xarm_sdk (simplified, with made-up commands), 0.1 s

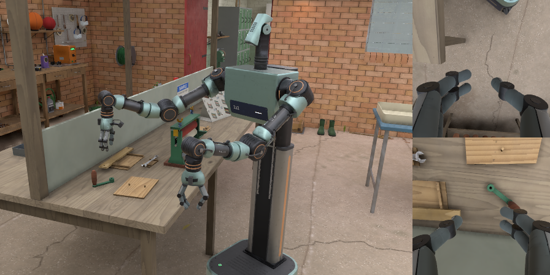R 612 -477 185, -1 -6 -100, 81 58 -4, 58, tips 0 -38 145, 12 37 147, -12 37 147. L 623 150 111, 0 0 -100, -51 86 1, 30, tips 0 24 145, 12 -23 147, -12 -23 146. Base. Camera 1509 1088 800, -68 -67 -31, -71 70 3
right.set_servo_cartesian([611.6, -477.3, 185.0, -177.4, 2.5, 125.8])
right.set_gripper_position(389)
right.move_thumb(0.0, -38.0, 145.3)
right.move_index(11.5, 36.8, 146.6)
right.move_middle(-11.5, 36.6, 146.7)
left.set_servo_cartesian([622.9, 149.6, 110.7, 179.7, 0.0, -149.3])
left.set_gripper_position(203)
left.move_thumb(0.0, 24.1, 145.3)
left.move_index(11.5, -23.2, 147.0)
left.move_middle(-11.5, -23.1, 146.4)
base.move(0.0, 0.0, 0.0)

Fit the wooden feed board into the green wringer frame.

right.set_servo_cartesian([595.4, -525.0, 191.5, -177.0, 2.5, 136.8])
right.set_gripper_position(391)
right.move_thumb(0.0, -37.9, 145.6)
right.move_index(11.5, 37.1, 146.6)
right.move_middle(-11.5, 37.0, 146.7)
left.set_servo_cartesian([623.1, 149.9, 110.6, 179.7, 0.0, -149.3])
left.set_gripper_position(205)
left.move_thumb(0.0, 24.2, 145.3)
left.move_index(11.5, -23.4, 147.0)
left.move_middle(-11.5, -23.1, 146.3)
base.move(-0.1, 0.0, 0.0)
